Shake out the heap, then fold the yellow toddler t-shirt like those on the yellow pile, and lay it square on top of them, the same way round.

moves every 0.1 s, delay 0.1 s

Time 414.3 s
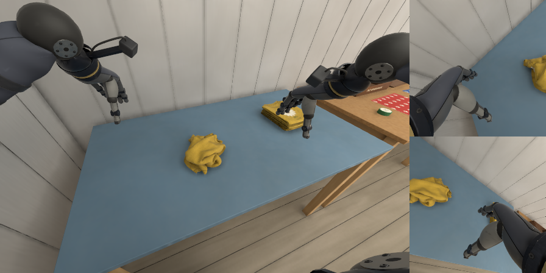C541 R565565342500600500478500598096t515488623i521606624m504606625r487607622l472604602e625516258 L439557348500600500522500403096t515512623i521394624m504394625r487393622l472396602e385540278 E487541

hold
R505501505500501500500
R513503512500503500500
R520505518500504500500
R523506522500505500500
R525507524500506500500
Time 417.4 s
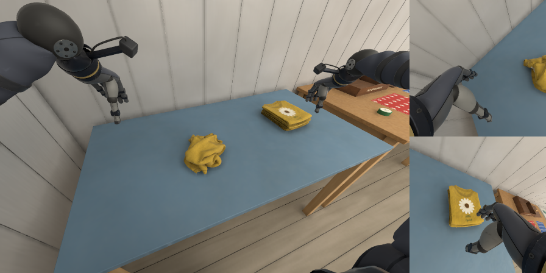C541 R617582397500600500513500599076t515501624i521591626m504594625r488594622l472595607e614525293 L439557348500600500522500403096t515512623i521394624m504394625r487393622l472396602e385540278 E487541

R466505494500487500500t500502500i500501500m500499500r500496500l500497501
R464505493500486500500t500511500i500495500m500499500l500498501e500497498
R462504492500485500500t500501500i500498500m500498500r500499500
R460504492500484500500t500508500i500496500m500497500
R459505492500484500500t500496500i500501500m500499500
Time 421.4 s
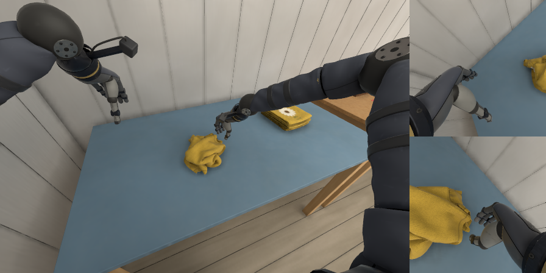C541 R521612384500600500446500584034t515522624i521572625m504572625r488572622l473575609e581520316 L439557348500600500522500403096t515512623i521394624m504394625r487393622l472396602e385540278 E487541

R498500498e501500500
R495501496501500500500e501501500
R493501494e500502501
R491501493e499502501
R490501493e499503502
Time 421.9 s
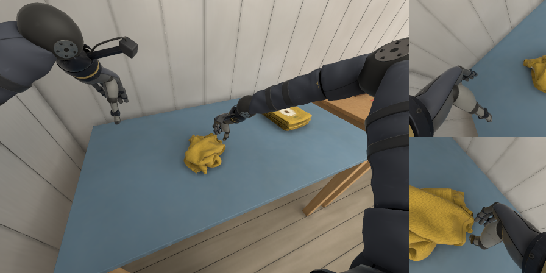C541 R519613382500600501446500584034t515522624i521572625m504572625r488572622l473575609e581520316 L439557348500600500522500403096t515512623i521394624m504394625r487393622l472396602e385540278 E487541

R491502493e499503502
R492502494e500502501
R493502495e499502501
hold
hold
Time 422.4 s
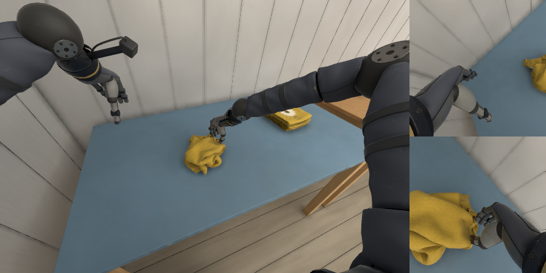C541 R514614379500600501446500584034t515522624i521572625m504572625r488572622l473575609e581522317 L439557348500600500522500403096t515512623i521394624m504394625r487393622l472396602e385540278 E487541

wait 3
Rt500505500i500496500m500496500r500495500l500495500
hold
Ri500496500m500496500r500495500l500495500
Rt500504500i500496500m500496500r500495500l500495500
Rt500504500i500496500m500496500r500495500l500495500
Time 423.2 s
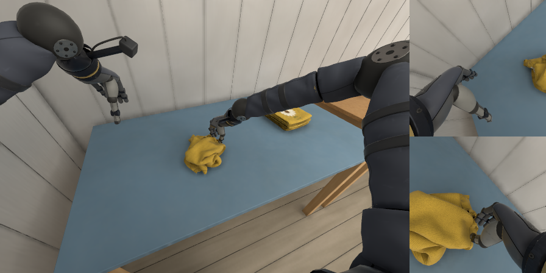C541 R514614379500600501446500584026t515527624i521568625m504568625r488567622l473570609e581522317 L439557348500600500522500403096t515512623i521394624m504394625r487393622l472396602e385540278 E487541

Rt500504500i500496500m500496500r500495500l500495500
Rt500504500i500495500m500496500r500495500l500495500
Rt500504500i500495500m500496500r500495500l500495500
Rt500504500i500495500m500496500r500495500l500495500
Rt500504500i500495500m500496500r500494500l500495500
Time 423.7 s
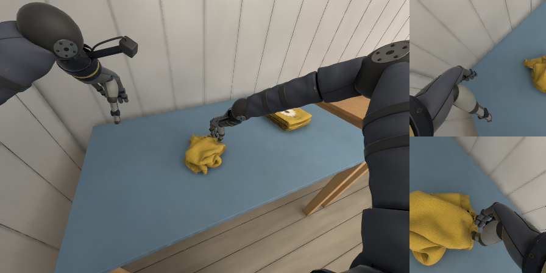C541 R514614379500600501446500584014t515532624i521561625m504562625r488560622l472562609e581522317 L439557348500600500522500403096t515512623i521394624m504394625r487393622l472396602e385540278 E487541

Rt500504500i500495500m500496500r500494500l500495500
Rt500504500i500495500m500496500r500494500l500495500
Rt500504500i500495500m500496500r500494500l500495500
Rt500504500i500495500m500496500r500494500l500495500
Rt500505500i500494499m500496500l500495500
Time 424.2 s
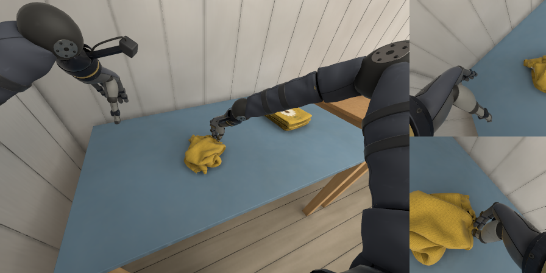C541 R514614379500600501446500584002t515538624i521554626m504556625r488551622l472554609e581522317 L439557348500600500522500403096t515512623i521394624m504394625r487393622l472396602e385540278 E487541

Rt500505500i500494499m500495500
Rt500506500m500495500
Rt500506500m500495500
Rt501509497i499495498m500499499
Rt503525490i498485494m500493497
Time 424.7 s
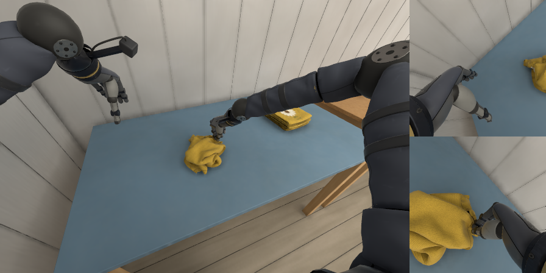C541 R514614379500600501446500584000t514541626i521551626m504550626r488547622l472549609e581522317 L439557348500600500522500403096t515512623i521394624m504394625r487393622l472396602e385540278 E487541

Rt505540479i497477489m501489494
Rt507545474i497473486m501487493
hold
Rt508541475m501487493
hold
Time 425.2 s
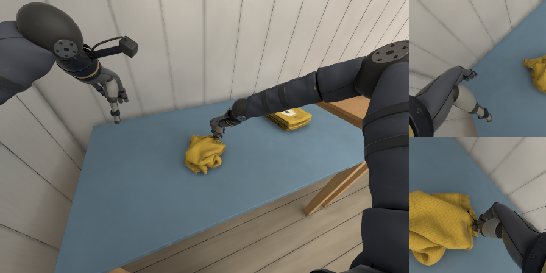C541 R514614379500600501446500584000t514549624i522550626m505550626r488547622l472549609e581522317 L439557348500600500522500403096t515512623i521394624m504394625r487393622l472396602e385540278 E487541

hold
hold
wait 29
R506491498t507533481i497480490m500491494r499504501l499503501e512501496
R513480498t503505496i500505500m499512501r498519502l496515503e524501490
R520473497t502469503i500529502m499531501r499537502l498534501e528498486
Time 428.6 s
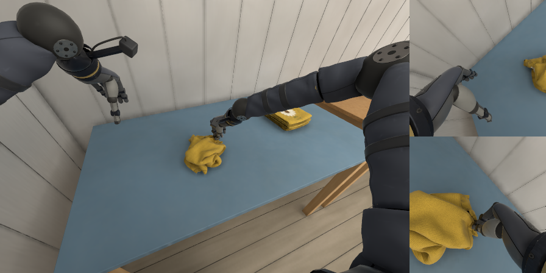C541 R515612378500600501446500584000t513549623i522549625m504550626r487547622l472550609e583522316 L439557348500600500522500403096t515512623i521394624m504394625r487393622l472396602e385540278 E487541

R523470496t503459502i501539500m501533500r500533500l502531500
R524467494502501502500i500527500m501524499r501519498l503523497
R526467492504503503500t500476499i499516498m501514499r502510497l502513497
R527467490505504503500m501507499r501507498l501507498
R528467489505503503500
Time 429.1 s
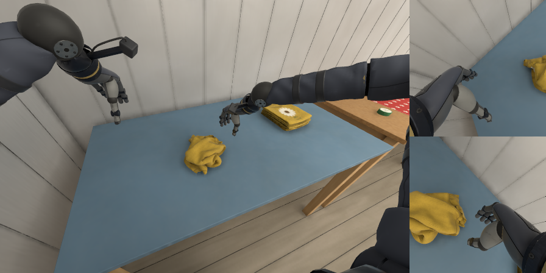C541 R528596376498600504448495585060t515510625i522586626m503585626r487585622l472586610e599519305 L439557348500600500522500403096t515512623i521394624m504394625r487393622l472396602e385540278 E487541

R527469489505503503500t500498499
R525472489504503503500
R522476490504502502500
R518481491503502502500
R511489495
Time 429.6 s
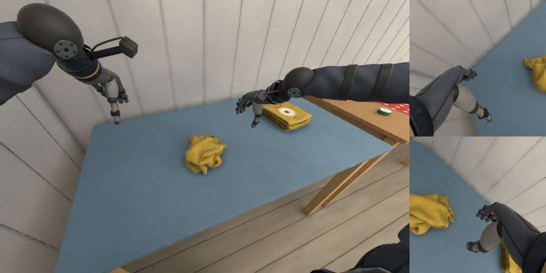C541 R541580370492599514453484587070t515505624i521590626m504589625r487590621l472592608e615520289 L439557348500600500522500403096t515512623i521394624m504394625r487393622l472396602e385540278 E487541

hold
R500500500500500499500
hold
R499500500
hold
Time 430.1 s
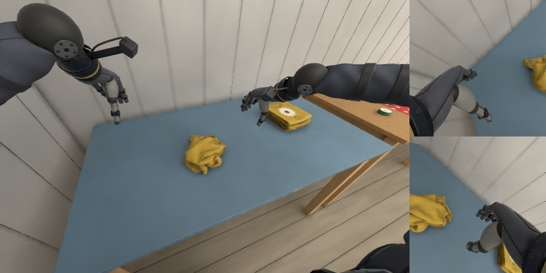C541 R544577369492598515454483587070t515504624i521590626m504589625r487590621l472592608e618522286 L439557348500600500522500403096t515512623i521394624m504394625r487393622l472396602e385540278 E487541

R502500500
R505499501500501500500
R510498502501503500500
R516497503501504500500
R522497503501505501500e508505490
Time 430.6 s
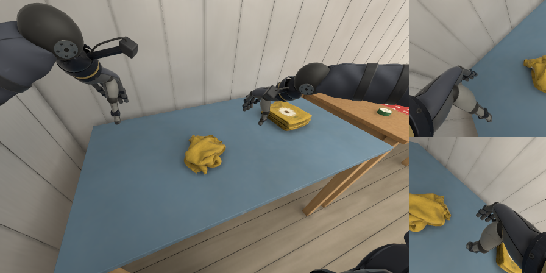C541 R546577370492598516456482588070t515504624i521590626m504589625r487590621l472592608e618523285 L439557348500600500522500403096t515512623i521394624m504394625r487393622l472396602e385540278 E487541

R527497504501506501500e509505487
R531497504501507501500e510508486
R533499503500508501500e511509485
R536500502500509501500e512513485
R537502501499509502500e513517484
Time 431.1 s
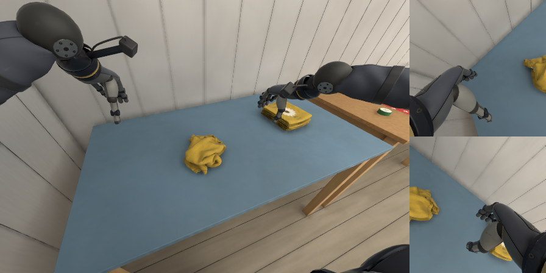C541 R561575371492598518467480592070t515504624i521590626m504589625r487590621l472592608e624526278 L439557348500600500522500403096t515512623i521394624m504394625r487393622l472396602e385540278 E487541

R536506500499509503500e512519485
R534509499499508503500e511522486
R531512499498508504500e510525488
R525516498497507505500e508529492
R519520498496505506500e506531495
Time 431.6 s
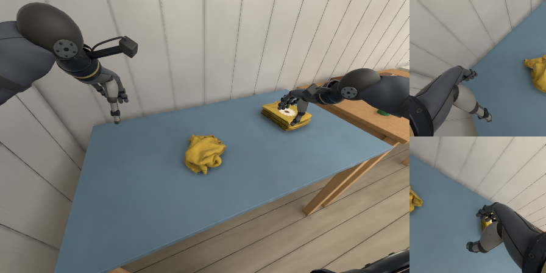C541 R580579371489598518484481597070t515504624i521590626m504589625r487590621l472592608e630538270 L439557348500600500522500403096t515512623i521394624m504394625r487393622l472396602e385540278 E487541

R512522499496504506500e504531498
R503523501496502506500e501531502
R494524502496500505500e499533507
R486525504495498505500e495533513
R477521506496496505500e492530517
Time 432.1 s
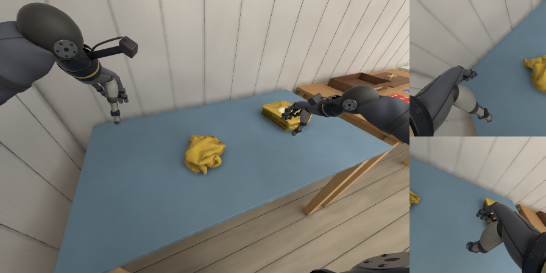C541 R584591371479597511491487599070t515504624i521590626m504589625r487590621l472592608e632556270 L439557348500600500522500403096t515512623i521394624m504394625r487393622l472396602e385540278 E487541

R469518507496494504500e489528521
R463516507496493503500e485525526
R458511508497491502500e483520528
R455507508498490500500e481514530
R453502507499489499500e480509530
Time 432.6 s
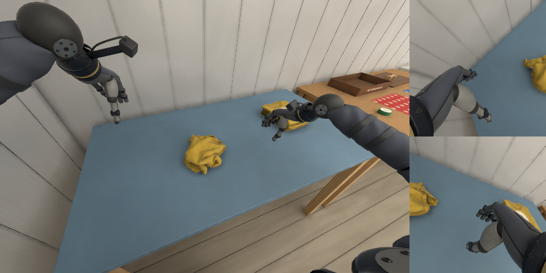C541 R566601375471596501480493598070t515504624i521590626m504589625r487590621l472592608e625571282 L439557348500600500522500403096t515512623i521394624m504394625r487393622l472396602e385540278 E487541

R452499506500489498500e478505531
R453496505500489496500e478500530
R456493504501489495500e478495529
R459491503502490494500e478491527
R462490501502490494500e479490524
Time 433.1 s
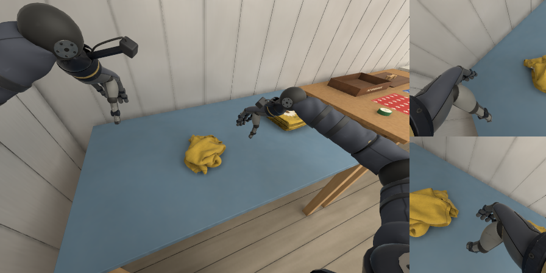C541 R541600378477597494460496591070t515504624i521590626m504589625r487590621l472592608e613572299 L439557348500600500522500403096t515512623i521394624m504394625r487393622l472396602e385540278 E487541

R466489500503491494500e480487522
R471489500503492493500e482485519
R475489500503493493500e482487517
R479490500503494494500e484488514
R483491500503495495500e487488511
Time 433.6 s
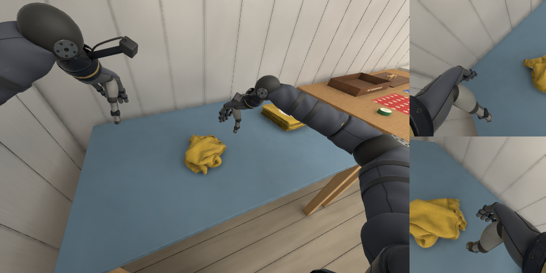C541 R524595379491600496445498583070t515504624i521590626m504589625r487590621l472592608e603565311 L439557348500600500522500403096t515512623i521394624m504394625r487393622l472396602e385540278 E487541

R487492500502496495500e489488509
R491494500502497496500e491491507
R493496500502498497500e495493504
R496498499
hold
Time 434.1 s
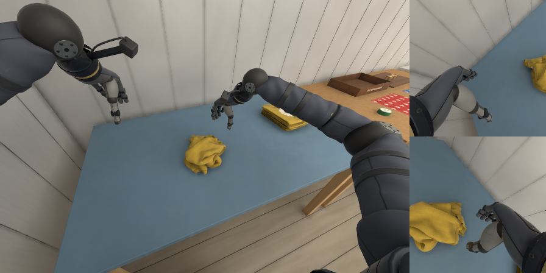C541 R518591379500600500439500579070t515504624i521590626m504589625r487590621l472592608e597560315 L439557348500600500522500403096t515512623i521394624m504394625r487393622l472396602e385540278 E487541

hold
hold
R495505500t500505500i500497499m500496500r500495500l501495501
R490510500500501500500t500506500i500491499m500495500l501494501
R487514500t500506500i500495500m500495500r500495500l500494500
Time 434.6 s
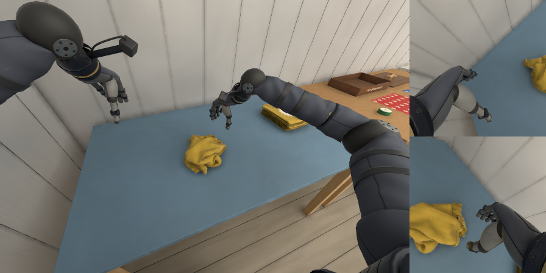C541 R516592379500600500439500579066t515507624i521587625m504587625r487588621l473589609e597560316 L439556348500600500522500403096t515512623i521394624m504394625r487393622l472396602e385540278 E487541

R486516500500501500500t500505500i500494500m500495500r500495500l500496500
R486518500500502500500m500499500
R488519500500502500500t501517499i499490500m500496500r500497500
R491521500500502500500t500505500i500497500m500498500
R494522500t501516497i500492499m500494499
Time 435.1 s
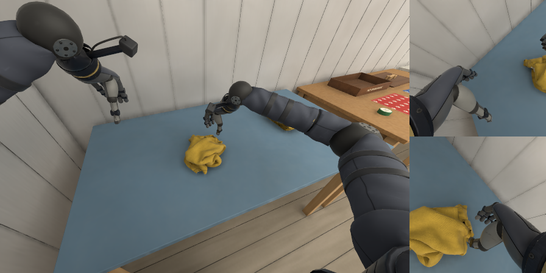C541 R509601379500600500441500581045t516519624i521577625m504582625r487582621l473583609e592564318 L439557348500600500522500403096t515512623i521394624m504394625r487393622l472396602e385540278 E487541

R497523500500501501500t499492500i500505500m500499500
R498522500
R499522500i500506501m500502501
R499521500
R499518500
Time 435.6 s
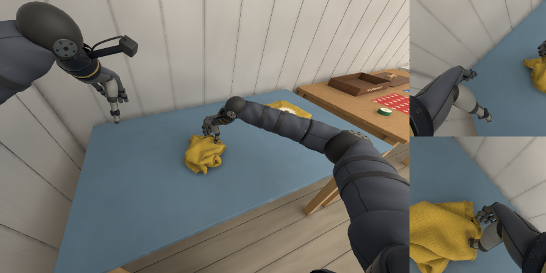C541 R507614379499600500443500582051t515514624i521580625m504580625r487581621l473583609e591569318 L439557348500600500522500403096t515512623i521394624m504394625r487393622l472396602e385540278 E487541

R500515500
R500509500
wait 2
Rt501500501
Rt501505501i500496500m500496500r500496500l500497500
Ri500495500m500495500r500495500l500496500
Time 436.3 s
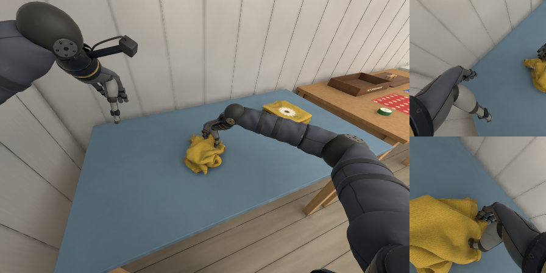C541 R507619379499600500443500582052t515513624i521580626m504580625r487581621l473583609e590572317 L439557348500600500522500403096t515512623i521394624m504394625r487393622l472396602e385540278 E487541

Rt500505500i500495500m500495500r500495500l500496500
Rt500505500i500494500m500495500r500495500l500496500
Ri500494500m500495500r500495500l500496500
Rt500505500i500494500m500495500r500495500l500496500
Rt500505500i500494500m500495500r500495500l500496500
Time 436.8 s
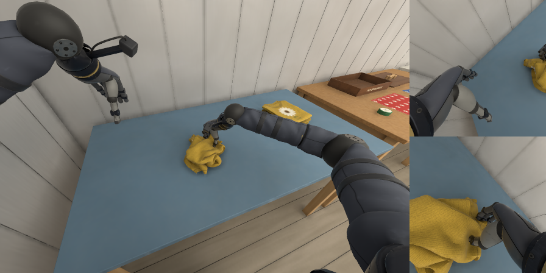C541 R507619379499600500443500582037t515520625i521572626m504573625r488574621l473577609e590572317 L439557348500600500522500403096t515512623i521394624m504394625r487393622l472396602e385540278 E487541

Rt500505500i500494500m500495500r500495500l500496500
Rt500505500i500494500m500495500r500495500l500496500
Rt500506500i500493500m500495500r500495500l500496500
Rt500506500i500493500m500495500r500495500l500495500
Rt500506500i500493500m500494500r500495500l500495500
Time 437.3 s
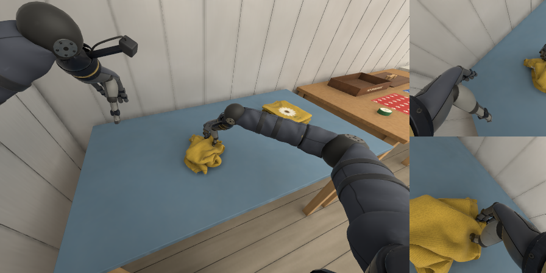C541 R507619379499600500443500582023t515527625i521564626m504565626r488566621l473571609e590572317 L439557348500600500522500403096t515512623i521394624m504394625r487393622l472396602e385540278 E487541

Rt500506499i500493499m500494499r500495500l500495500
Rt500507499i500493499m500494499r500495500l500495500
Ri500493500m500495500r500495500l500495500
Rt500505500i500494500m500496501r500495500l500495500
Rt500505499i500492498m500495500r500495500l500495500
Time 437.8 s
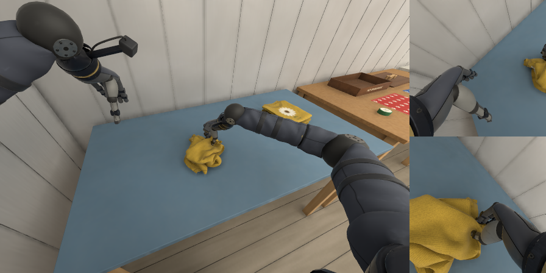C541 R507619379499600500443500582007t515534625i521555626m504557625r488558621l473563609e590572317 L439557348500600500522500403096t515512623i521394624m504394625r487393622l472396602e385540278 E487541

Rt500507500m500494500r500495500l500494500
Rt500503499i500496499m500493499r500495500l500494500
Rm500493499r500495500l500494500
Rt501514496i499493498m500495498r500495500l500493500
Rt503531488i498484493m501493495r500496500
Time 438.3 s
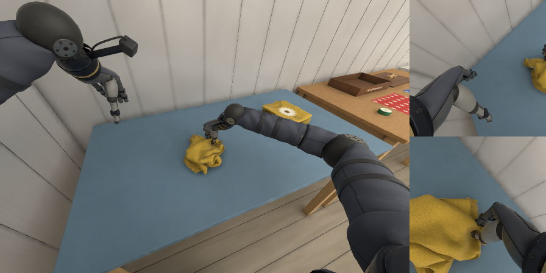C541 R507619379499600500443500582004t515532626i522552626m504551627r487551622l472554610e590572317 L439557348500600500522500403096t515512623i521394624m504394625r487393622l472396602e385540278 E487541

Rt505545478i497477489m501489493
Rt506547474i496475487m501487492
hold
hold
Ri497473486
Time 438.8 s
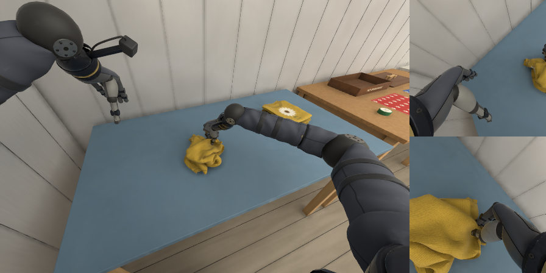C541 R507619379499600500443500582001t515536625i521552626m503552626r487547622l472549609e590572317 L439557348500600500522500403096t515512623i521394624m504394625r487393622l472396602e385540278 E487541

hold
Rt507546474m502485492
hold
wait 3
R499492499e501493501
R498483498501500500500
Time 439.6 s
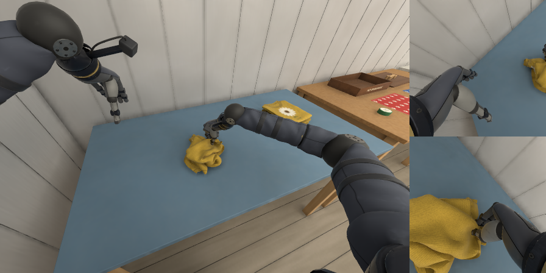C541 R507619379499600500443500582000t515537625i521552626m501551626r487547622l472549609e590572317 L439557348500600500522500403096t515512623i521394624m504394625r487393622l472396602e385540278 E487541

R498477498
R498475499502500501500
R498473499
R497473498501500501500i496472486
R497471498501500501500
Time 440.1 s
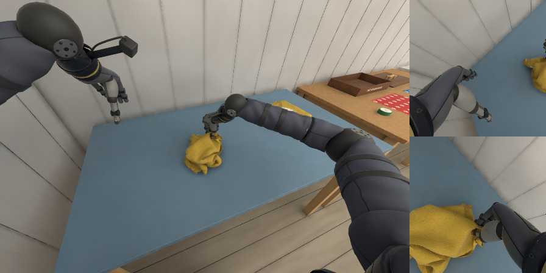C541 R506607378498600502443497582000t515537625i521553626m501551626r487547622l472549609e591567318 L439557348500600500522500403096t515512623i521394624m504394625r487393622l472396602e385540278 E487541

R497470498502500501500
R497469497502500501500t506546474
R497467497502500501500e499485502
R497466498502500501500e497484503
R496465497502500501500i495472485m504485492e498486502
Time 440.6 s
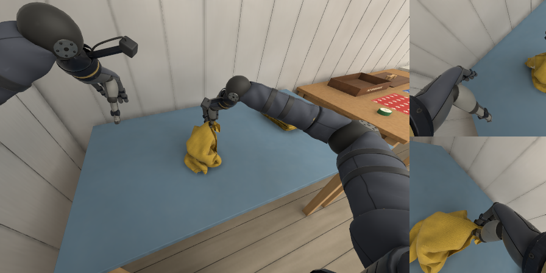C541 R505591377497600506443493582000t515537625i522553626m501551626r487547622l472549609e591561319 L439557348500600500522500403096t515512623i521394624m504394625r487393622l472396602e385540278 E487541

R496464497503500503500e500486501
R496463497505500504500
R497464496506499504500i495471485
R497461496506499505500
R497461496506499505500
